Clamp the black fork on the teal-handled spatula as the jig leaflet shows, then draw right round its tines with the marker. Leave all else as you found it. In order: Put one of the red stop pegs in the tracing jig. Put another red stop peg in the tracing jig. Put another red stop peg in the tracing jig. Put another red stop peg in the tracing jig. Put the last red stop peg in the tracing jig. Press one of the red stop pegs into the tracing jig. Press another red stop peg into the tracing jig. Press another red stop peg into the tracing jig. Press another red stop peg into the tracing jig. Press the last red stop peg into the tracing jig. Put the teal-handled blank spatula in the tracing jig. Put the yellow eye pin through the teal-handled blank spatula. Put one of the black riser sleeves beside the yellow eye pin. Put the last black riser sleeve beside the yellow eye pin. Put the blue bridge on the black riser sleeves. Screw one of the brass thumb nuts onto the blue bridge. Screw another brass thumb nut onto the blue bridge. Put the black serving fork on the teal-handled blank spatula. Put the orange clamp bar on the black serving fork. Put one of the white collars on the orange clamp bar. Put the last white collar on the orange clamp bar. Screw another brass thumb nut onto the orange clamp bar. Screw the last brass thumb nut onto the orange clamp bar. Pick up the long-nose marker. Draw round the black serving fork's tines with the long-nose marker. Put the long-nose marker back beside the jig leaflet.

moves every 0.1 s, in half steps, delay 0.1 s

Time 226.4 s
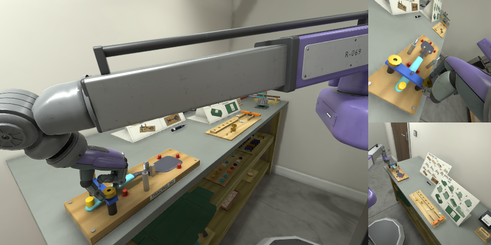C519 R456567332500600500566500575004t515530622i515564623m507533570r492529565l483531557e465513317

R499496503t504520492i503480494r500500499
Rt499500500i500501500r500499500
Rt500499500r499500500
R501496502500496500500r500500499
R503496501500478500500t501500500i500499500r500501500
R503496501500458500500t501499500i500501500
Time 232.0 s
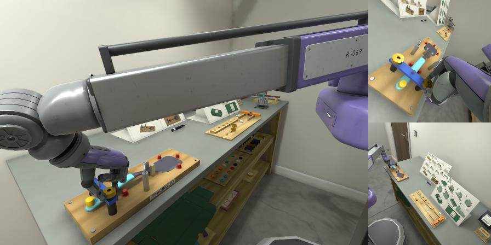C519 R456567332500600500559500580003t510530621i517564623m507532569r492529564l483531556e467512316

R500498500500514500500t517535481
R501498502500512500500
hold
hold
R501496502t514526489i503472490
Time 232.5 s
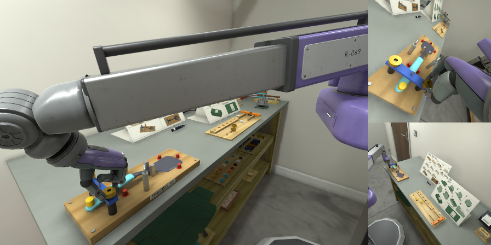C519 R456567332500600500566500575003t510530621i518564623m507532569r492529564l483531556e465513317

Rt504508498i500492498r500500499
Rt500499500i499500500r500499500l500499500
R501496502498498501500i499501500r499500500l499500500
R502496499500480500500t501499500r500501500l500501500
R502496499500458500500i500501500r500501500l501501500
R503498501500440500500t501497499i500502500l501500500
R504498500500432500500t502492500i499507500m500501506r500500503l500500502
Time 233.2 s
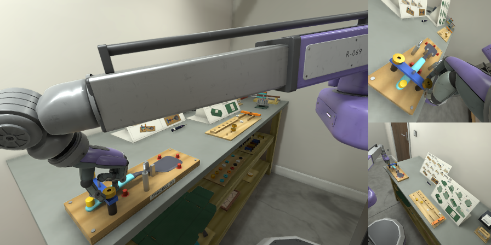C519 R456566332500600500554500584007t510528621i517567623m507532569r492529565l483531556e468512315

R504498500501426502500t504491501i499509500m500502509l500500506
R503498501499426503500t504496501i499506500m500502509r499501510l500501510
R503498501499426503500i499501500m499503509l500500506
R503500503501426502500t501502500i499498500m499502507l500500506
R503500503501424502500m500501503r500501503l500500505
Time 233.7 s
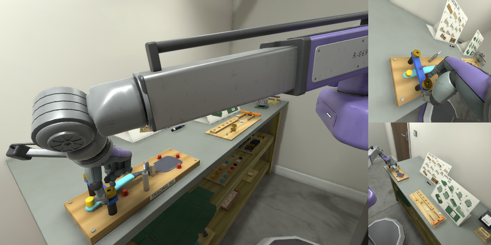C519 R456566332500600499491501600020t514520622i516575623m507535580r492530574l483531564e486512315

R503498501500424500500m500501502r500501503l500501505
R503498501498426501500m500501502l500501502
R503498501499428503500i500497500m500500503l500501502
R503498503499436503500t501504500i500493499l500501502
R503498503499448503500
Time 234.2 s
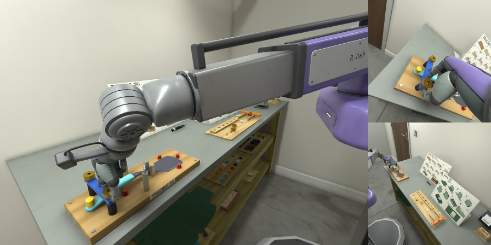C519 R456567332501600500429500571018t514522622i515573623m506536585r491531578l482532569e502512324

R501498502498470501500t500504500i500495499m500500501
R501498502498488501500t500504500i500501500
Ri500505500
R503498501t500504500
Rt500504500i500505500
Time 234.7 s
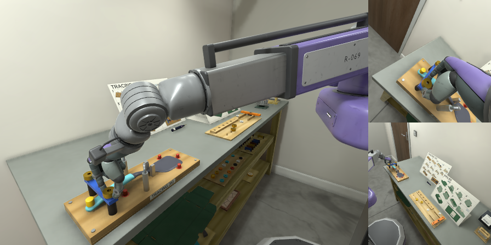C519 R456566333500600500414500551010t515527622i515568622m506536587r491531578l482532570e506511330

Rt500501500
Rt501509497i501492499m500499498r500500498l500500499
Rt503522491i503477495m500498496r500499496l501499497
Rt505534483i505465489m500498496l501499496
Rt505535481i505467487m500498496r500499496l502499496
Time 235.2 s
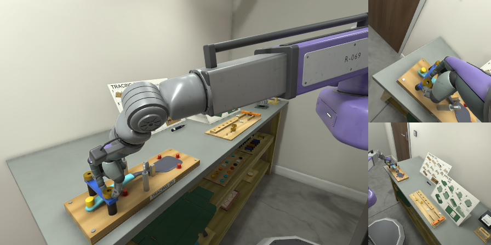C519 R457566332500600500414500551005t515531621i516566622m506535584r491531576l482532568e506511330

R501498502t505535481m500498496r500499496l502500496
Rt505536481m500498496r500499496l501500496
Rm500499496r500499496l501499496
Ri505467487m500499496r500499496l500499496
Rm500499496r500499496l500500496
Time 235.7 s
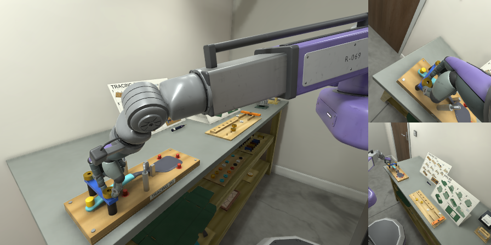C519 R457566332500600500414500551003t515531621i516565622m507532579r492529571l484531562e506511330

Rm500499496r500499496
R501500502500504500500i504467486m500499496r500499496l500501498
R500500500502516499500
R500500500502532499500m500500497r500500497
R500500500500538500500
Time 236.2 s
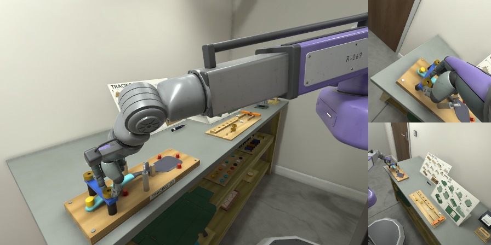C519 R457566332500600500419500558002t514532621i517565622m507531573r492528566l483531557e505511328

R501500502500540500500
R502500504500540500500t510535481m500501498r500501498l501500500
R502500504500540500500
R502500504499540498500t513535481r500501498
R502500504499540498500
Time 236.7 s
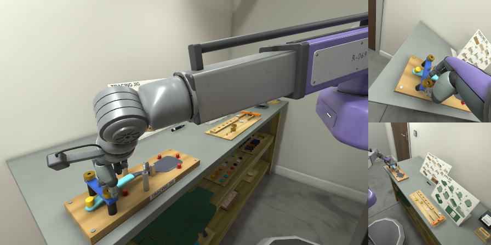C519 R456567332499600500445499583001t508532620i519565622m507532570r492529565l483531557e499512321

R503498503499540498500t517535481r500500498
R503498503501540497500t519535480
R503498503502530499500
R503498501498492501500t521536480
hold
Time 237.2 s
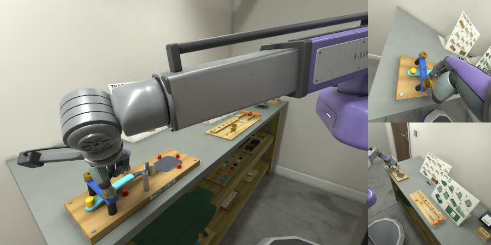C519 R456567332499600501470499595000t505533620i519564622m507532570r492529564l483531556e491512316

Rt522536479
hold
hold
R501496502500502500500t516527488i501475491
Rt505508498i499493498r500500499
R500494500t499500500i497501500r500500501l500501500
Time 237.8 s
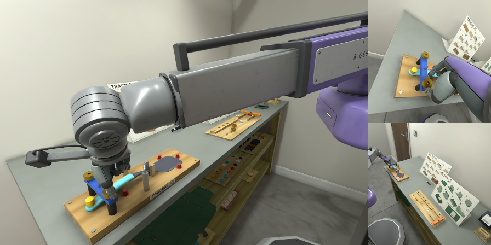C519 R457566332500600500463500593000t509532621i526563622m507532570r492529564l483531556e494512317

Rt498499500i494503500r499500500l500500499
Rr500500499l500499500
Rt501499500i499500500r500500499l500499500
Rt502497499i500503500l500500501
Rt505493500i499508501m500501506r500500503l500500502
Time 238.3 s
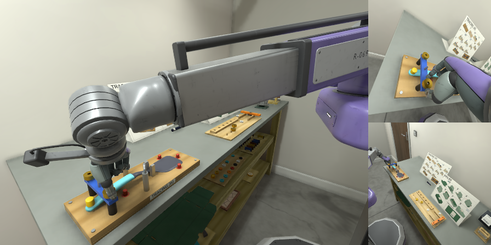C519 R456566332499600500463500593006t506529621i520567623m507532570r492529564l483531556e493511317

Rt507491500i497511500m500501510r499501506l500500508
Rt506494501i496508500m500503513l500499509
R501492502t504498501i497503500m500503510r499502509l500501509
R501482502m500503507l500501504
R503476501i499498500r500501503l500501503
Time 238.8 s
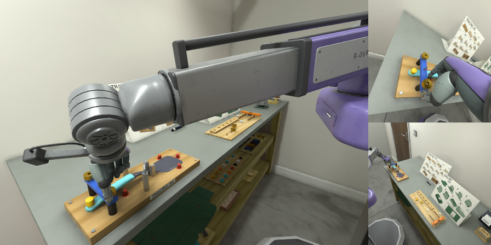C519 R456565332499600500464500593020t514521622i516578623m507535584r491530574l483531565e493511317

R503474501i499498500r500501502l500501502
R501478502i500497500r500501502l500500504
Rt501500500i500497500l500501502
Rl500501502
Rl500501502
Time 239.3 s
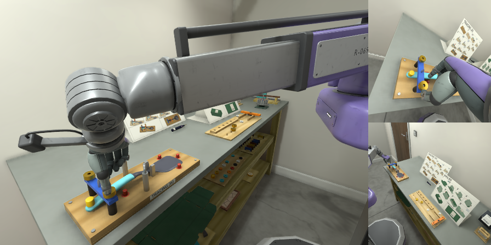C519 R456561332500600500464500593018t515522622i515574623m507536586r491532578l482532569e493507317

hold
Rt500499500i500501500m499500501
Rt500493502i501509500m499505509
Rt500482502i502519499m498525529
Rt500474501i505525497m499546535
Rt500476499i506521496m501554526
Rt500484498i506513497m502545509
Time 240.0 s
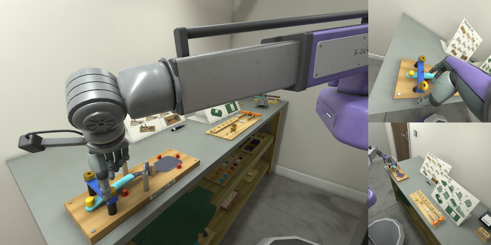C519 R456561332499600500464500593066t515501624i519595621m505568619r491532579l482532570e493507317

Rm501527500
hold
hold
R505488517500498500500t500504500i500497501m500495500
R511478539502496499500t500507500i500494502m500491500
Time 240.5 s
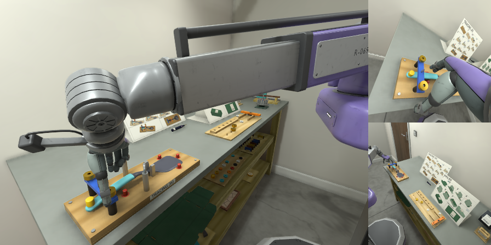C519 R456560332500600500463500593093t515490622i523604619m506605623r491532579l482532570e493507317

R516470572503494497500t500510500i500491503m500488500
R521468596504492494500t500511500i500490503m500489500
R523470617505492491500t500511500i500490502m500494500
R526476622507492490500t500510500i500494501m500495500
R526484624509492490500t500503500i500496501m500495500
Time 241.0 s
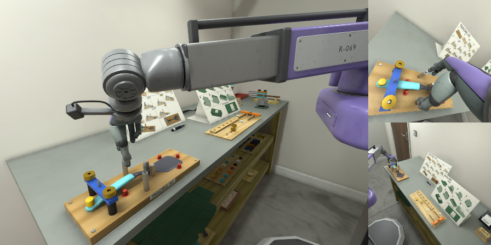C519 R461553356505600503458499591070t515505622i523590623m506590623r491532579l482532570e498501334

R528490623509492490500t500501500i500496500
R531494624509492490500t500501500
R531496624509492490500t500502500
R533500623509494490500t500507500i500496501m500495500r500499498l500500499
R533502623509494491500t500501500i500501500m501500500r500500499l500500501
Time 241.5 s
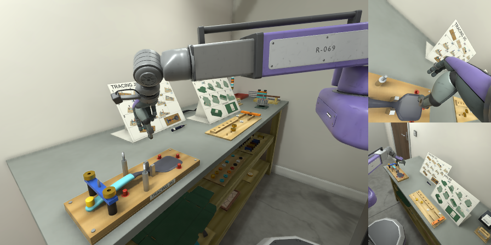C519 R469551389514598510450498587061t515509622i523585623m506585623r491532579l482532570e504499361

R532502621509494491500i500501500
R532502621511494491500m500503500
R532502621512494493500
R532502621515496494500
R531502620516498493500
